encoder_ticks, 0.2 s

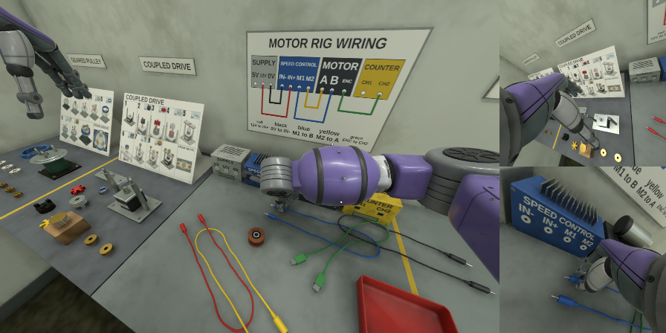R joints 109 42 -96 111 -134 99 -62, 523 -186 21, 0 0 -100, 68 -73 0, 6, tips 12 31 126, 24 51 126, 6 53 126, -10 40 59. L joints 119 45 -40 95 65 -112 35, 543 251 363, 0 0 -100, -100 0 0, 96, tips 15 12 123, 21 -106 124, 4 -106 125, -13 -107 122. Torso joints 400. Base. Camera 183 -16 444, 79 -15 -59, -18 -98 0
3293,2522,951,3313,526,3170,1340,6,12,31,126,24,51,126,6,53,126,-10,40,59,3402,2554,1592,3133,2788,769,2442,96,15,12,123,21,-106,124,4,-106,125,-13,-107,122,400,0,0,2048

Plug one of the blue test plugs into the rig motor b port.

3321,2536,963,3379,575,3241,1400,0,16,50,121,22,44,124,6,47,123,-10,40,58,3402,2555,1592,3133,2788,770,2441,96,15,12,123,21,-106,124,4,-106,125,-13,-107,122,400,0,0,2048
